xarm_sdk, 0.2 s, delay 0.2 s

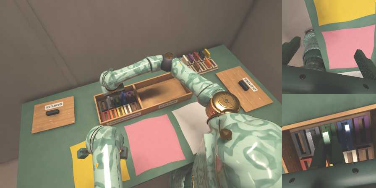R 582 -405 94, 10 -24 -97, -91 -42 1, 12. L 475 -32 256, 0 0 -100, 0 -100 0, 110. Base. Camera 356 78 870, 8 -54 -84, -99 -9 -4
right.set_servo_cartesian([582.1, -405.4, 93.7, 179.6, -14.9, -65.1])
right.set_gripper_position(91)
left.set_servo_cartesian([474.6, -31.9, 256.2, -179.9, 0.1, 0.0])
left.set_gripper_position(850)
base.move(0.0, 0.0, 0.0)

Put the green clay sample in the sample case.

right.set_servo_cartesian([582.2, -406.6, 75.0, 179.9, -15.1, -65.1])
right.set_gripper_position(68)
left.set_servo_cartesian([474.5, -31.4, 256.2, -180.0, 0.1, 0.0])
